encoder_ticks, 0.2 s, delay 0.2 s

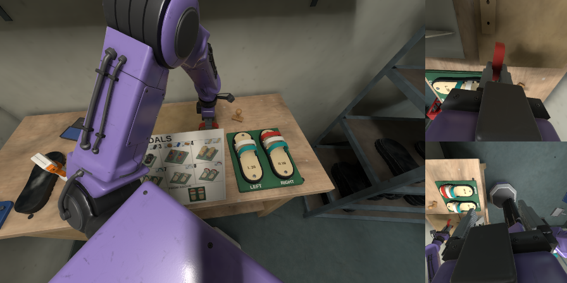R joints 156 49 57 97 80 136 -152, 420 -260 449, 0 0 -100, -62 -78 0, 94. L joints 143 -4 -13 107 29 -44 113, 484 314 118, 0 1 -100, 83 56 1, 19. Torso joints 824. Base. Head 34 55. Camera 110 40 649, 47 32 -82, 56 -83 0
3823,2611,2697,3148,2959,3599,323,94,3670,2004,1899,3266,2377,1548,3335,19,824,0,0,2048,2435,2677

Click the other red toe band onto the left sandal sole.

3822,2610,2698,3148,2960,3598,324,94,3631,1890,2000,3154,2417,1476,3574,0,825,0,0,2048,2434,2676
